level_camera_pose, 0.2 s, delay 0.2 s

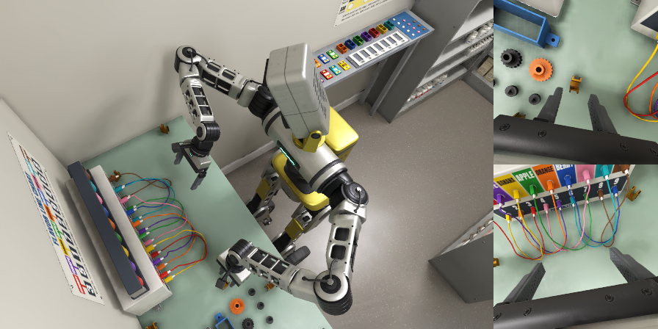R -165 1055 536, -41 87 -28, -56 0 83, 110. L -7 1186 208, -19 97 -18, -68 0 74, 44. Base. Camera 1277, 4 88 48, 100 -5 0
R459764384459587472444500583110 L498797302481597482432500574044 B500500500

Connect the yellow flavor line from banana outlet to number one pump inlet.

L497801300
